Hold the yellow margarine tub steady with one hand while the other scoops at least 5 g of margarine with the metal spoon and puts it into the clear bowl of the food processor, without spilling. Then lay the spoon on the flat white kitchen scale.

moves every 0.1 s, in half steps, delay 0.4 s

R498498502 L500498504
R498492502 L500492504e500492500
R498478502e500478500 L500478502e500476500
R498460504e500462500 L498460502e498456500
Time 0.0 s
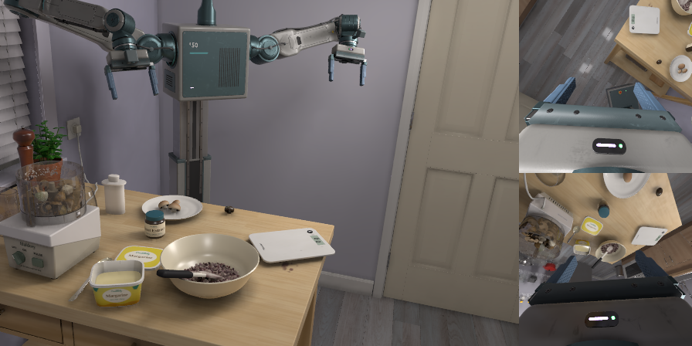C520 R414574597527589463585496553110e316513651 L582570688498590456403488480110e593529802

R498450504e500450500 L498448504e500446500
R498450504e500448498 L498448504e500450500
R498460502e500458498 L498460504e500460500
R498476502 L500478502e500478498
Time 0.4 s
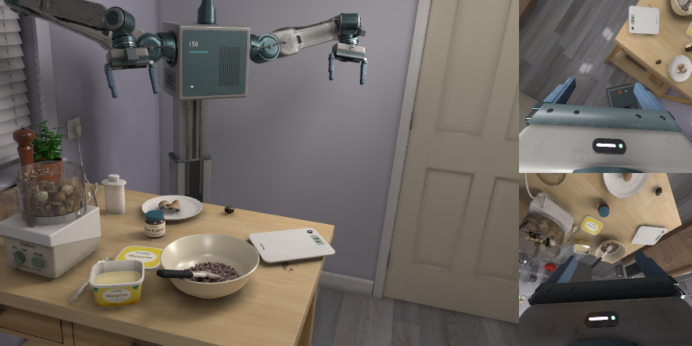C520 R414569597527589463585496553110e316509651 L582565688498590456403488480110e593525802

hold
L500496502
hold
hold
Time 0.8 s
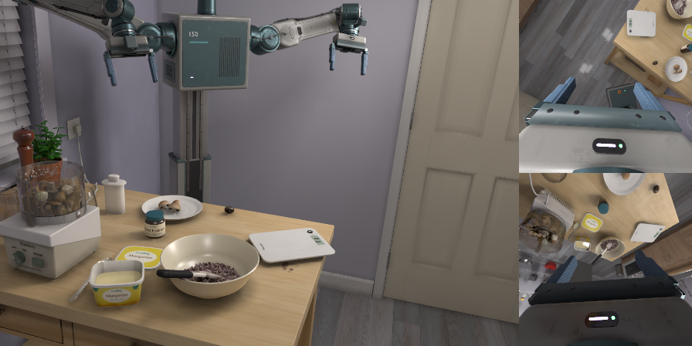C520 R414563597527589464585496553110e316502651 L582559688498590456403488480110e593518801

hold
hold
L496498501498500502500
L492500497496502503500
R500498502 L487500490493504507500
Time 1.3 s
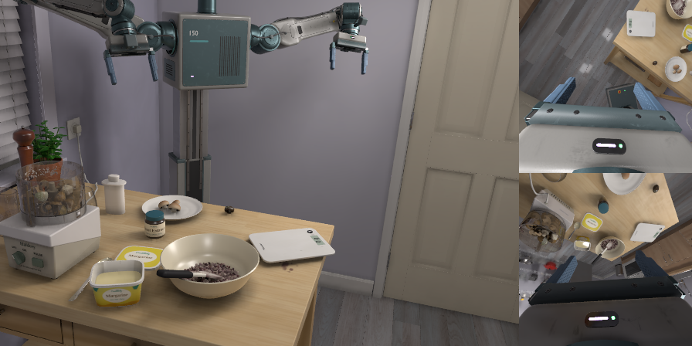C520 R414563597527589463585496553110e316502651 L582559688498590456403488480110e593518802

L480500483490504513500
L471500476488506519500
L462498469481506524500
L456496462476508529500
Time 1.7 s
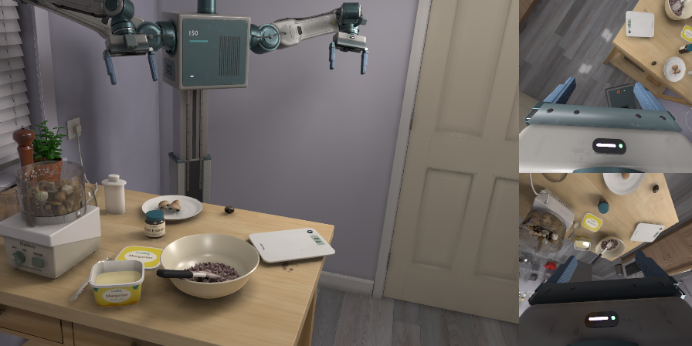C520 R414563597527589463585496553110e316502651 L581559687496589454403486481110e594521801

L453492458474508533500e513564490
L451486454471508539500e509552491
L450478451467506542500e514560486
L448468447462504546500e512582483
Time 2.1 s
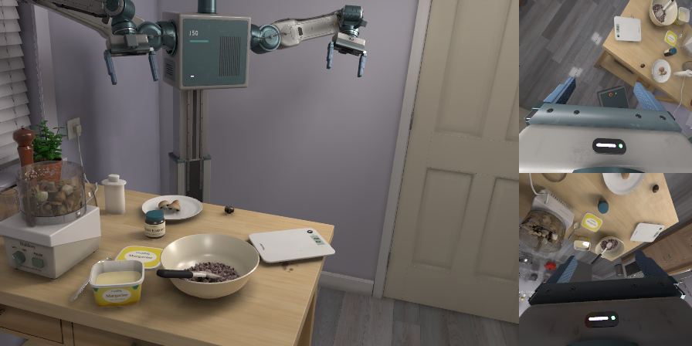C520 R414563597527589463585496553110e316502651 L575560681482582446405471487110e596527800

L450460445459502551500e510594483
L458450446457500555500e506600481
L470444448454496559500e501606476
L484438450454490563500e495610473
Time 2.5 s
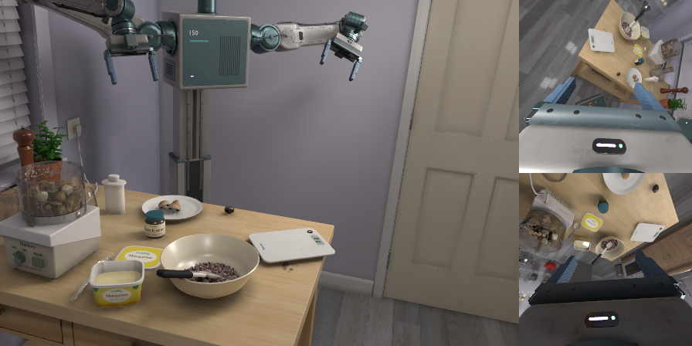C520 R414563597527589464585496553110e316502651 L566557672462563433415447499110e598538798

L502436452453486567500
L520436456455480571500
L539442461458476575500
L559454465462472578500
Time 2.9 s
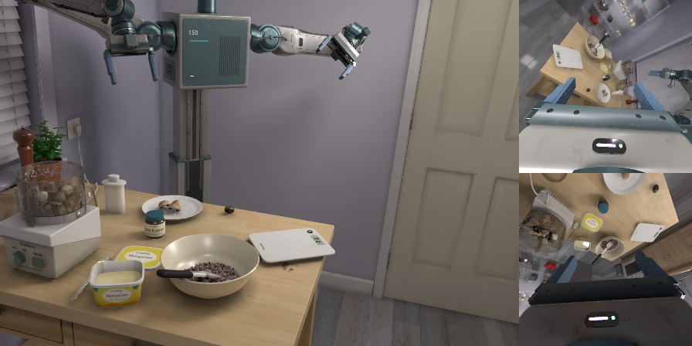C520 R414563597527589464585496553110e316502651 L561549664448532421435425513110e599556794

L579472467468466581500
L596498472474462583500
L606526475481460586500
L610558475489460589500
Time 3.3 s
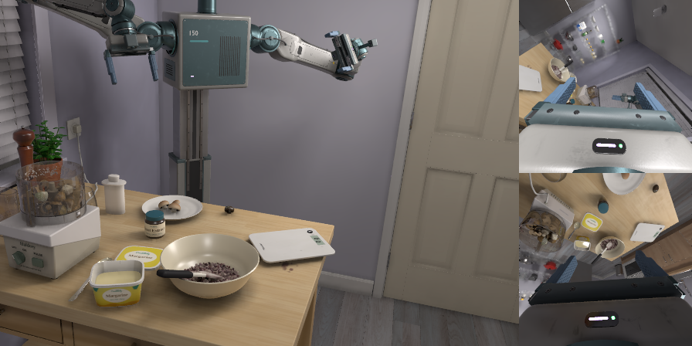C520 R414563597527589463585496553110e316502651 L565538655454486412470409530110e595578788

L606590477499460591500
L593624477507462592500
L575654477515466593500
L552682474522472595500
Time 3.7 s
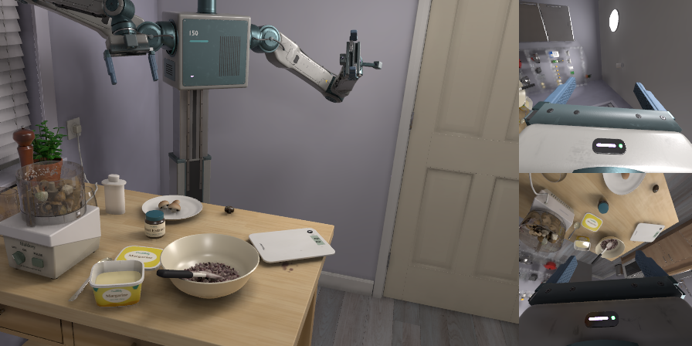C520 R414563597527589463585496553110e316502651 L582539649490458410510409541110e584601781

L526700471528480600500
L501714462529486606500
L478722451528490616500
L460724435522490634500
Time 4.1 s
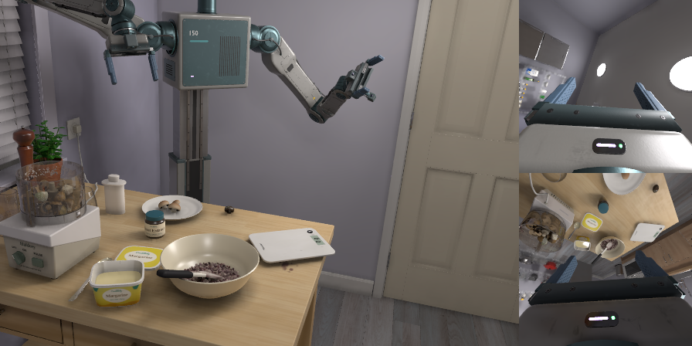C520 R414563597527589463585496553110e316502651 L599566644537473411553427544110e566621773

L446714415514486649500
L435686403509480654500
L426650398508474646500
L419614403510470634500
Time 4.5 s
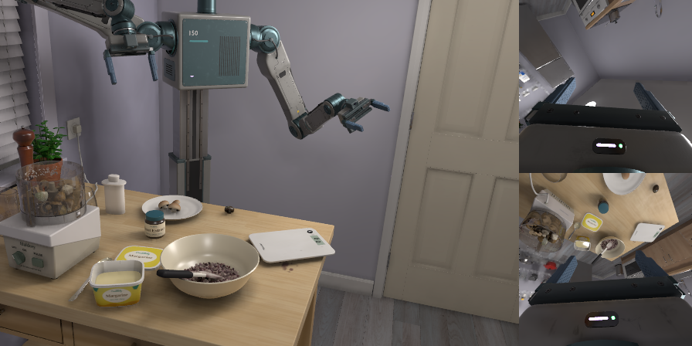C520 R414563597527589463585496553110e316502651 L598600637547512413584464540110e546635760

L411588408515468623500
L400566413518470615500
L389548418523472608500
L382532425526474600500
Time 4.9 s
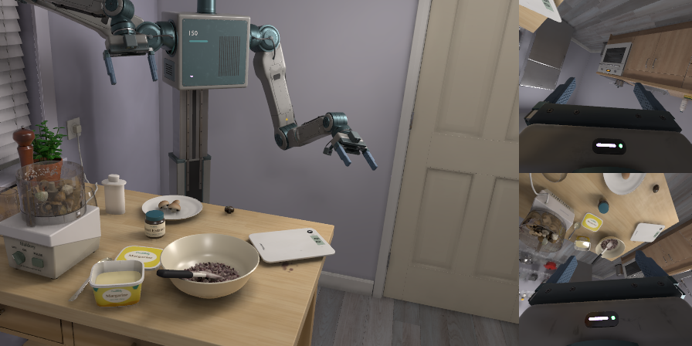C520 R414563597527589464585496553110e316502651 L585635617523556420570547553110e535637736

L380516431531478591500
L379506439534480583500
L380494447535484575500
L380486457536486567500
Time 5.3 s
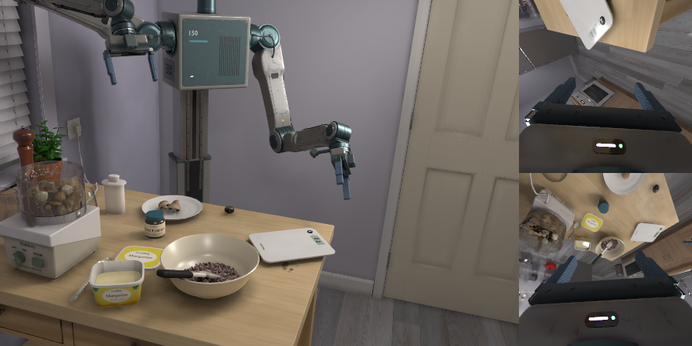C520 R414563597527589463585496553110e316502651 L569645603495570429523570568110e529633716

L388478464537490559500
L395474471536492553500
L404472478535494545500
L413472483534496538500
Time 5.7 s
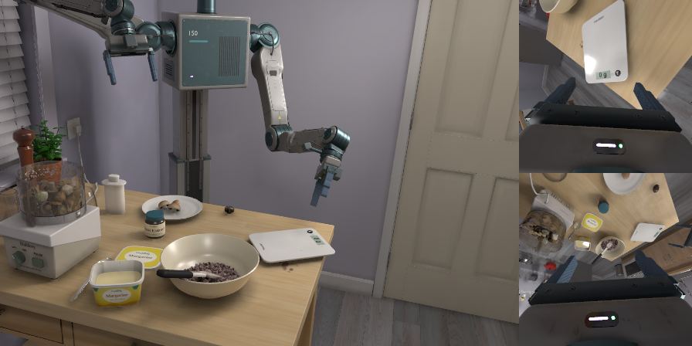C520 R414563597527589464585496553110e316502651 L544646591463574444478552583110e525627701

L425472489530498532500
L436474492525498527500
L448476496522498521500
L458480499518500516500
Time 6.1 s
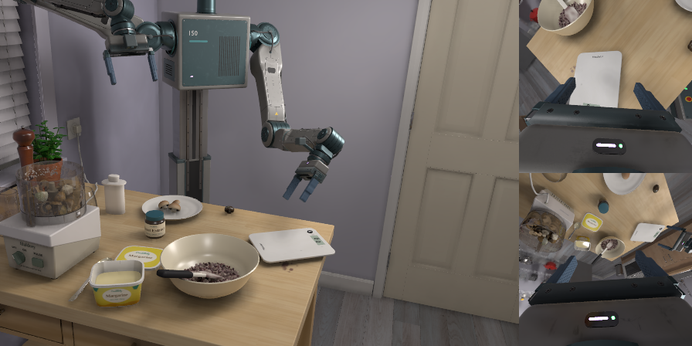C520 R414563597527589464585496553110e316502652 L526642586444571458463523590110e521620690

L470484500513500512500
L482490502507500507500
hold
hold
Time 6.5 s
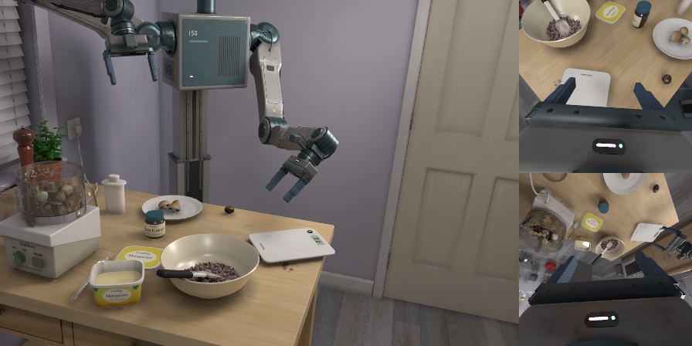C520 R414563597527589464585496553110e316502652 L517639584435568467460506591110e518616685

hold
hold
hold
L501494504
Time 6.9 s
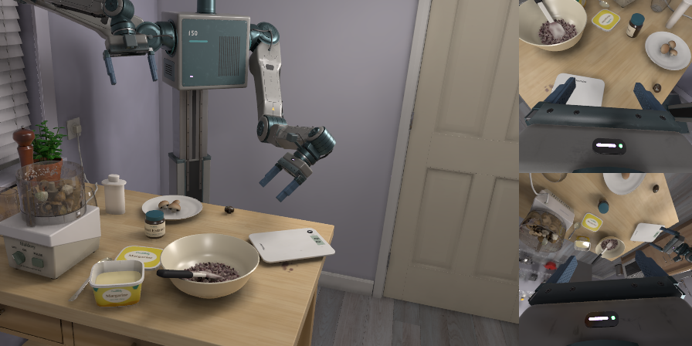C520 R414563597527589464585496553110e316502652 L514637584432567470460500592110e518615684

L501494506
L501494506
hold
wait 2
R501498504
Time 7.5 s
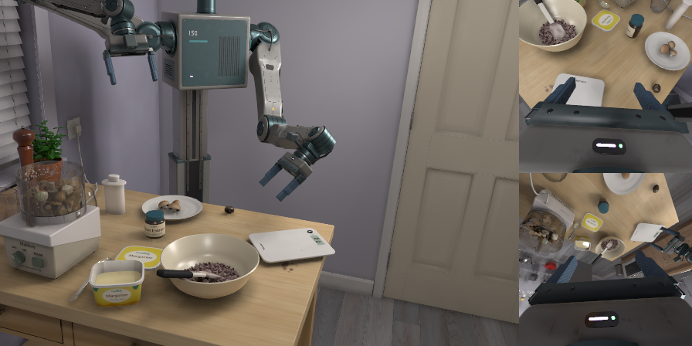C520 R414563597527589464585496553110e316502652 L514637584432567470460500592110e518615684

R507498507502500496500
R519500512505500489500
R536500519513498477500
R555498525519498464500
R573492529526500451500
R587480533532502439500
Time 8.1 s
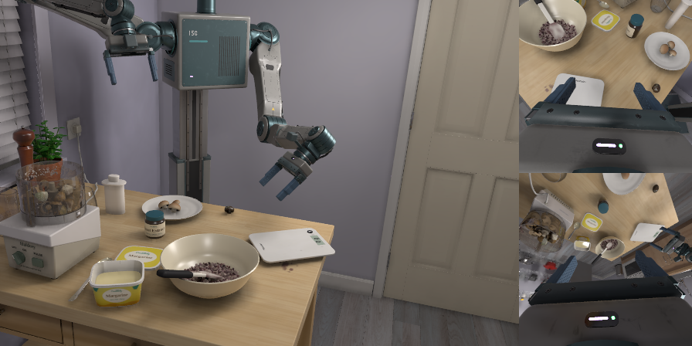C520 R415563597529589465584493553110e316502651 L514637584432567470460500592110e518615684

R597464532537504430500
R600444524540510420500
R596422510545516411500
R584404490550524403500
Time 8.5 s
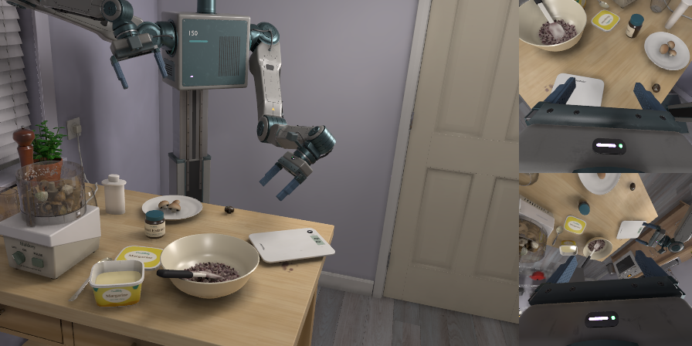C520 R427563602553582477578463550110e315509649 L514637584432567470460500592110e518615684

R563392463555534400500e490606481
R535390432559544398500e495610479
R504402402565552401500e496614485
R473426376570560406500
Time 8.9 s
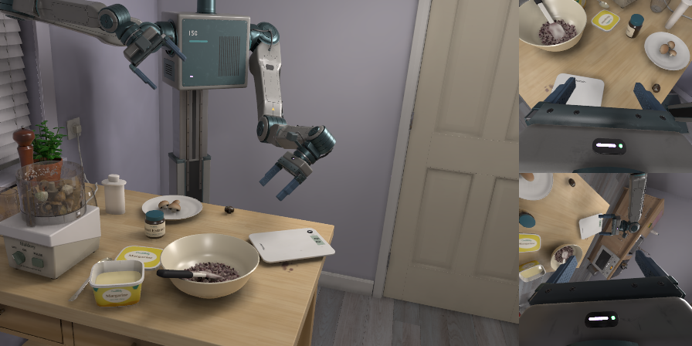C520 R442553604583555489555423532110e313520645 L514637584432567470460500592110e518615684

R443462358575566413500e507614493
R420504351580572421500e508614499
R405552353585572432500e512614499
R397598368589570445500
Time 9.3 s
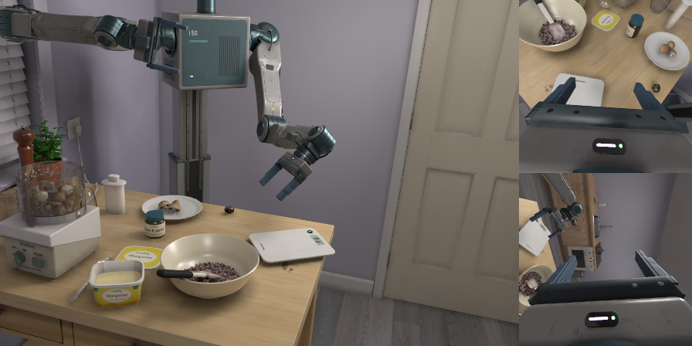C520 R448535591597505475502401490110e312538643 L514637584432567470460500592110e518615684

R398638393592566455500
R407664424593560465500
R421678458590552473500
R437678488585544480500
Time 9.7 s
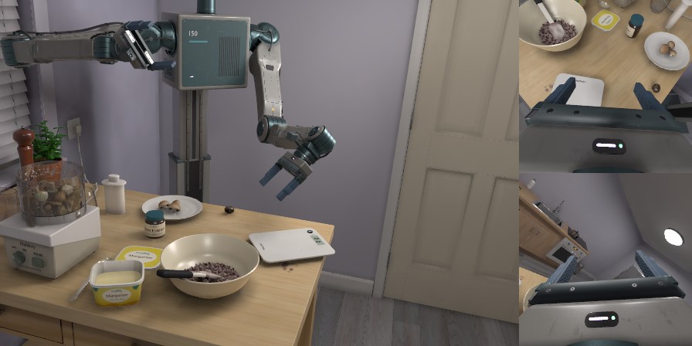C520 R434537564574487434448427456110e314558643 L514637584432567470460500592110e518615684

R452668512580536488500
R464650530572528491500
R475626539561520493500
R485598540549514496500
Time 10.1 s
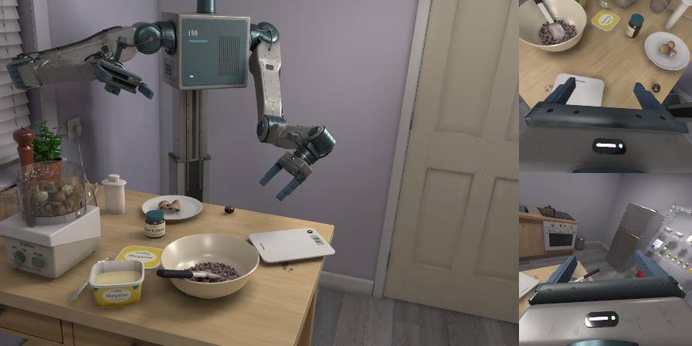C520 R418566550546517413419469451110e317572645 L514637584432567470460500592110e518615684

R490570535536510498500
R495544526524506499500
hold
R499506508
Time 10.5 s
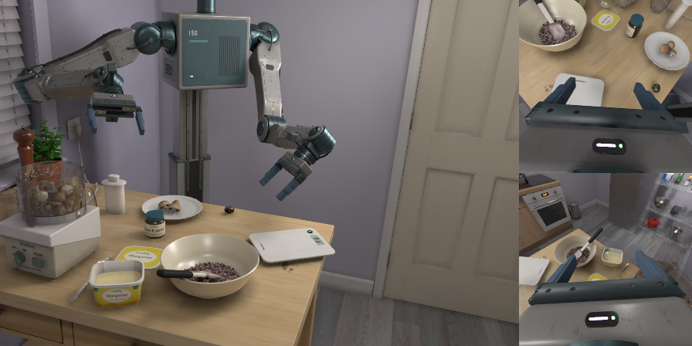C520 R412595555533553422409495458110e319581647 L514637584432567470460500592110e518615684

hold
hold
hold
hold
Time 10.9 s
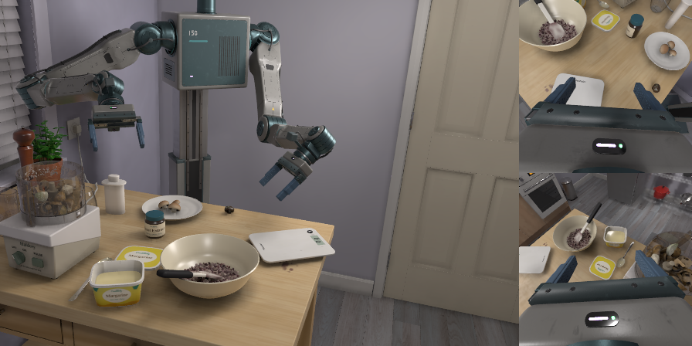C520 R411601558532561428408500460110e320584648 L514637584432567470460500592110e518615684

hold
R501494504
R501492506
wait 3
R493488491508500501500
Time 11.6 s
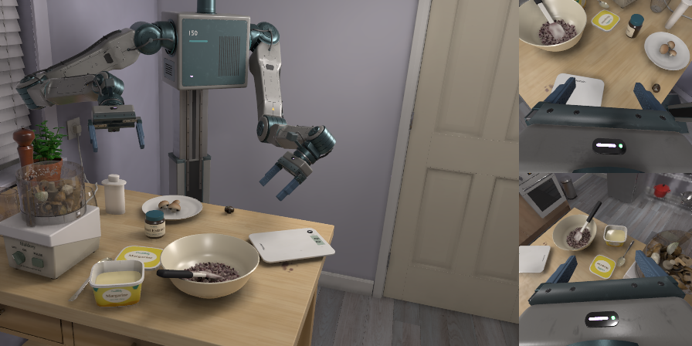C520 R411601558532561428408500460110e320584648 L514637584432567470460500592110e518615684

R483480472516498500466
R472470446525496497500
R465466425531494494500
R470480402533496492500
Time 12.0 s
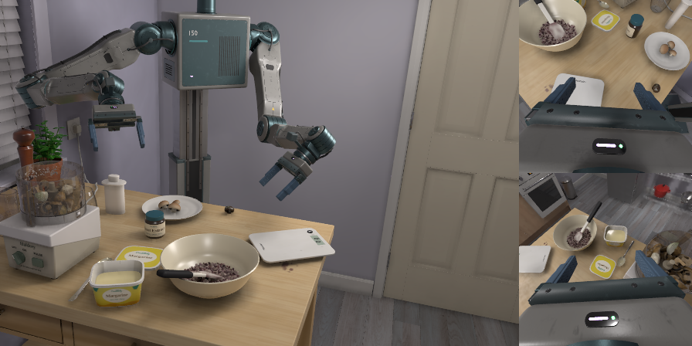C520 R411600558532561428408500460110e320583648 L514637584432567470460500592110e518615684

R486502385533498494500
R514538385527502497500
R536568390520506502500
R548590401513512510500
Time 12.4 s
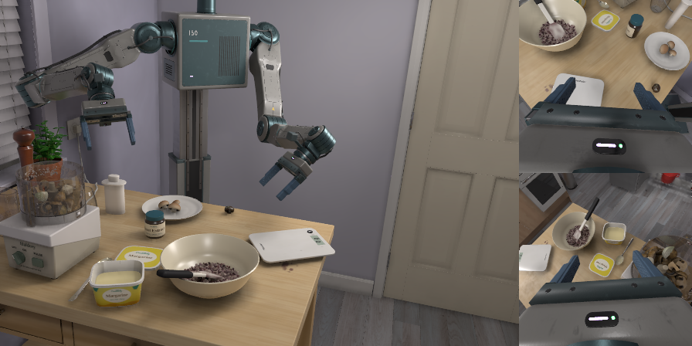C520 R405596545535573441409510459076e326584639 L514637585432567470460500592110e518615684

R549600411508514513500
R546606419506516515500
R544612423504518517500
R542616425502518516500
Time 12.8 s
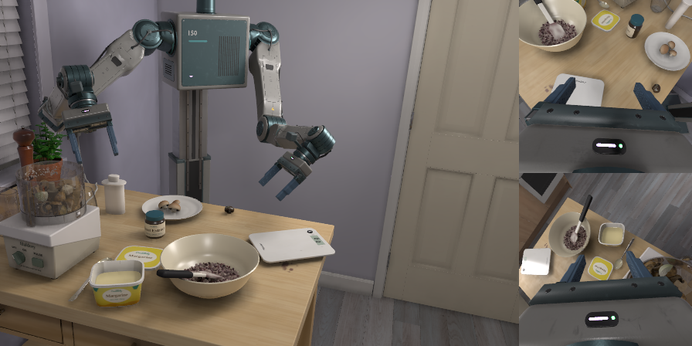C520 R409606524534580451409516463076e356601626 L514637584432567470460500592110e517615684

R539616428502516518500
R534604436500514516500
R531590447500510516500
R521566464499508512500
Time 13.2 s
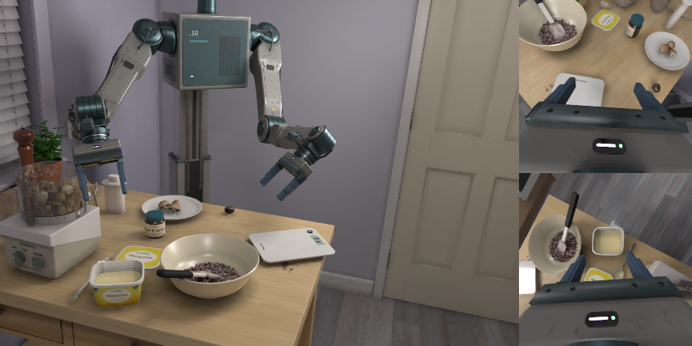C520 R416623511524584452405511471076e380606619 L514637585432567470460500592110e517616684

R513544477499506510500
R505522491
R502508498
R500500502
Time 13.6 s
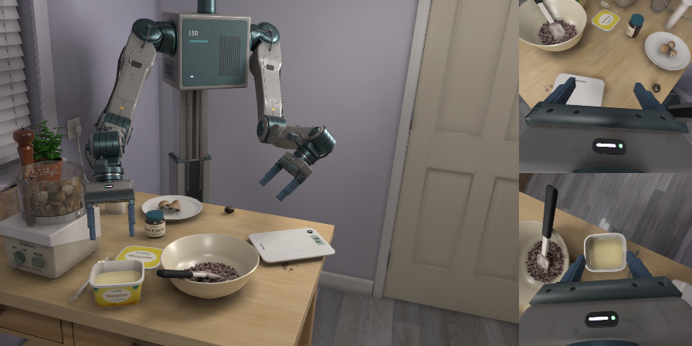C520 R422641500514587452403503478076e396603614 L514637584432567470460500592110e517616684

hold
hold
R502512502
R502530502
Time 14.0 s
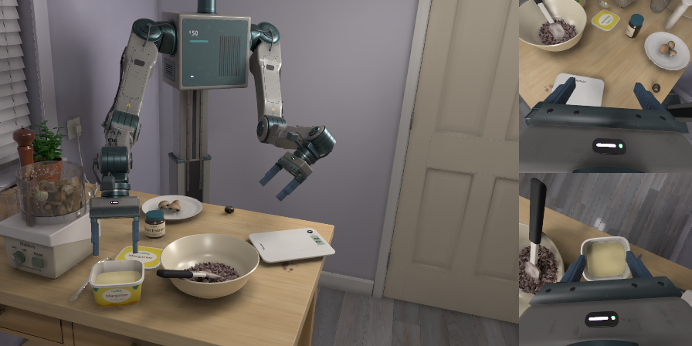C520 R423646497510587452402500480076e399601613 L514637584432567470460500592110e517616684

R502546500
R502550500
R502548500
R502542502
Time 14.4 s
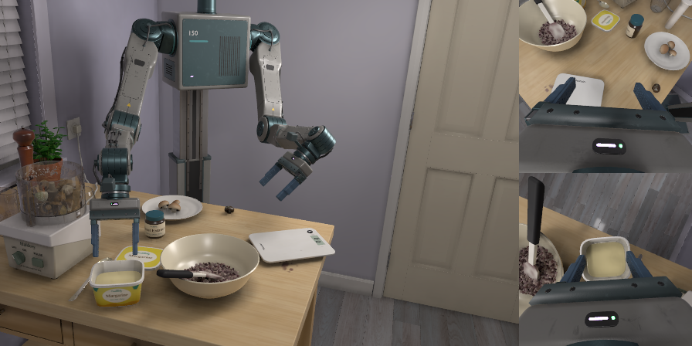C520 R424648497510587452402500480076e400601613 L514637584432567470460500592110e517616684

R501534504
R501526504498500500518
R500516504
hold
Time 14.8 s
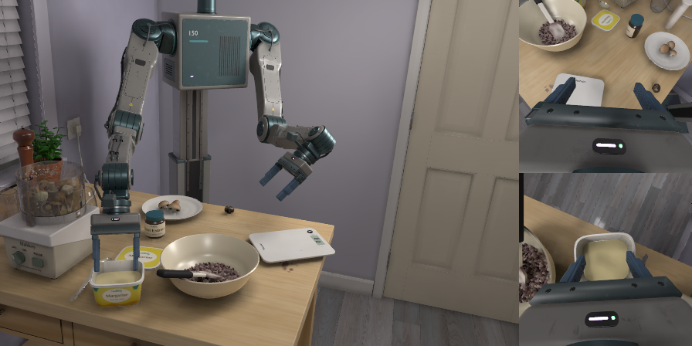C520 R424659496510587452402500480076e402600612 L514637584432567470460500592110e517616684

hold
R501496506
hold
hold
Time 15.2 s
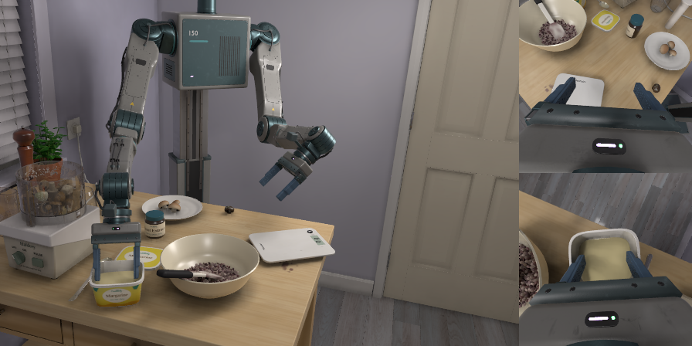C520 R424662496510587451402500480076e403600612 L514637584432567470460500592110e517616684

hold
hold
hold
hold
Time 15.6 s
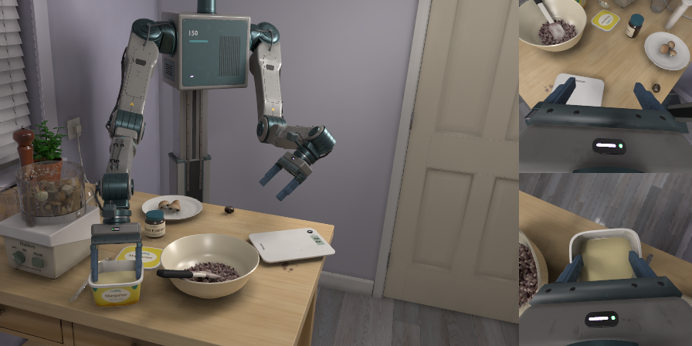C520 R424662496510587451402500480086e403600612 L514637584432567470460500592110e517616684

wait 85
R499480506500500500505
R499464510
R499450510
R499452512
R499466510
hold
hold
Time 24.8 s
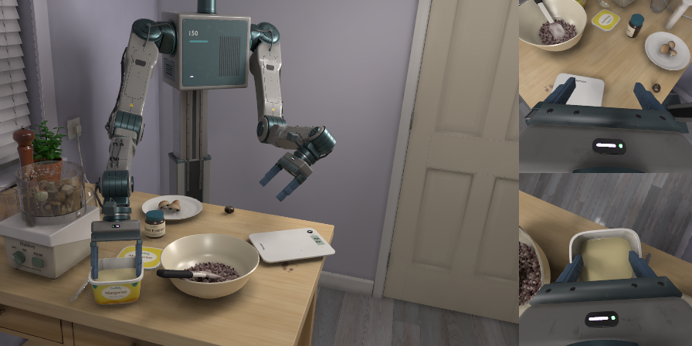C520 R424658497510587451402500480086e401602613 L514637584432567470460500592110e517616684

L502498502
hold
hold
hold
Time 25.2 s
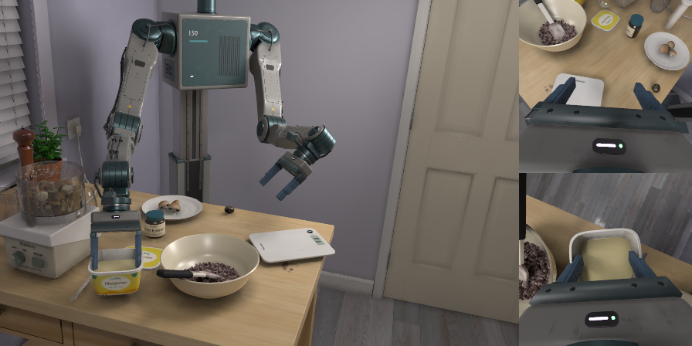C520 R423655498510587451402500480085e400603614 L514637584432567470460500592110e517616684

R499486524
R500480546500498500500
R501472577
R502466599500496500500
R508464618500496500500
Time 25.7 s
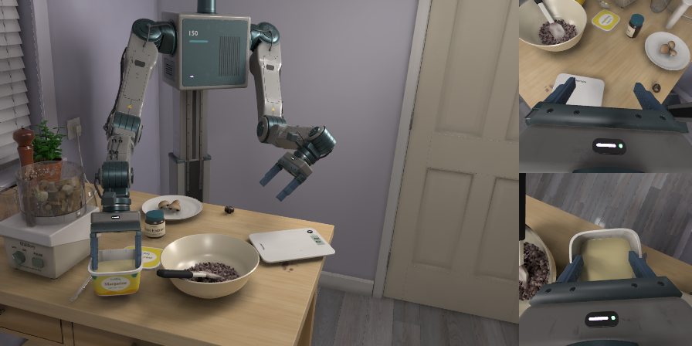C520 R423655498510587451402500480085e400603615 L514637584432567470460500592110e517616684

R514466629498494500500
R528474632498492500500
R540482630500492500500
R555490626500492500500
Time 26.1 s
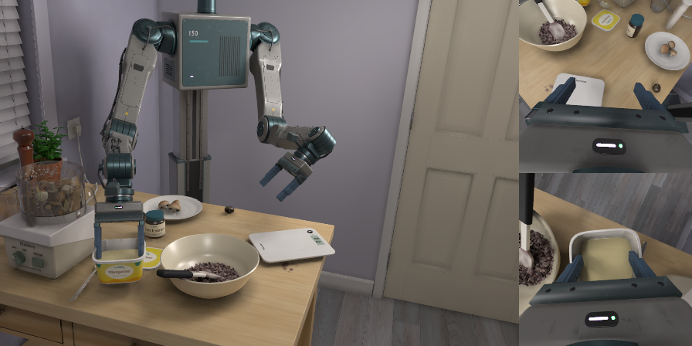C520 R423651511510587452402500478085e391615626 L514637584432567470460500592110e517616684

R568494619500492500500
R583498611500490500500
R595500598500490500500
R606502586500490500500
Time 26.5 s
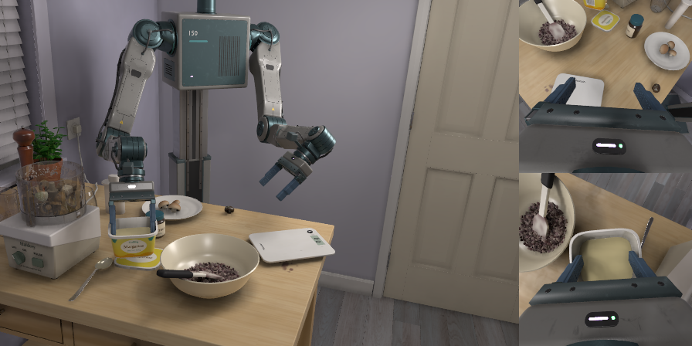C520 R428647533512587452403499474085e385626641 L514637584432567470460500592110e517615684

R616502575500492500500
R621502567500492498500
R621504563500492498500
R614512556500492500500
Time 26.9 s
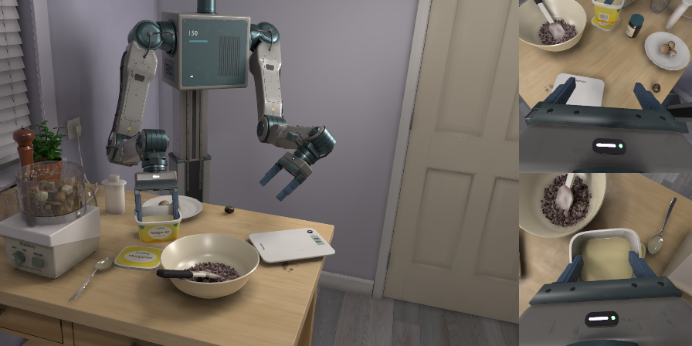C520 R443648551515587452405499469085e395633653 L514637584432567470460500592110e517615684

R601520549500492500500
R584534535500494500500
R566542524
R546542516500496498500
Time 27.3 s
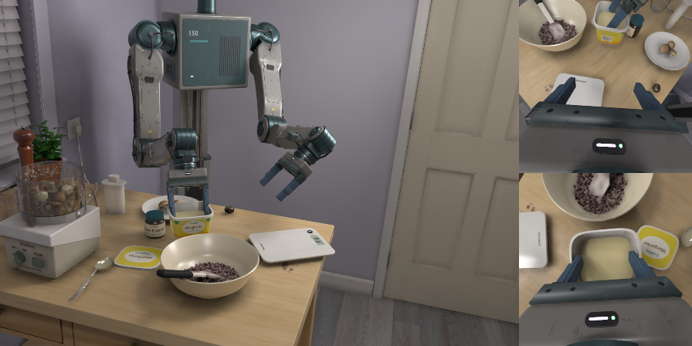C520 R466650564518587454407500464085e416636664 L514637584432567470460500592110e517615684

R527536509
R513528506
R503522504500500500500
R501512504
